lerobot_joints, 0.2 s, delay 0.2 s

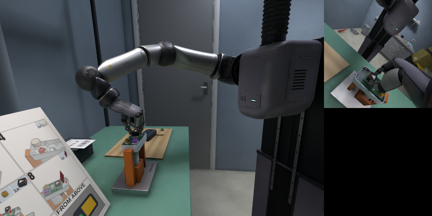R joints 109 12 49 58 152 102 57, 478 -66 159, -9 -17 -98, -93 36 3, 9, tips 13 24 104, 13 51 106, 6 38 52, -9 36 46. Torso joints 809. Base. Camera 499 407 329, -22 -95 -21, -97 23 -4
{"j1.pos": 109.1, "j2.pos": 11.6, "j3.pos": 48.6, "j4.pos": 58.3, "j5.pos": 152.5, "j6.pos": 102.4, "j7.pos": 56.7, "grip.pos": 11, "thumb_x.pos": 12.7, "thumb_y.pos": 23.5, "thumb_z.pos": 104.2, "index_x.pos": 12.9, "index_y.pos": 51.2, "index_z.pos": 105.7, "middle_x.pos": 5.8, "middle_y.pos": 38.1, "middle_z.pos": 52.4, "ring_x.pos": -9.1, "ring_y.pos": 36.0, "ring_z.pos": 46.5, "t1.pos": 808.7, "forward.pos": 0.0, "left.pos": 0.0, "turn_left.pos": 0.0}

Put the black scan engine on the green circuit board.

{"j1.pos": 108.9, "j2.pos": 12.2, "j3.pos": 48.6, "j4.pos": 58.5, "j5.pos": 152.9, "j6.pos": 102.1, "j7.pos": 57.1, "grip.pos": 0, "thumb_x.pos": 13.6, "thumb_y.pos": 34.4, "thumb_z.pos": 101.6, "index_x.pos": 14.6, "index_y.pos": 40.4, "index_z.pos": 102.3, "middle_x.pos": 5.8, "middle_y.pos": 37.6, "middle_z.pos": 52.7, "ring_x.pos": -8.6, "ring_y.pos": 35.6, "ring_z.pos": 46.8, "t1.pos": 808.7, "forward.pos": 0.0, "left.pos": 0.0, "turn_left.pos": 0.0}
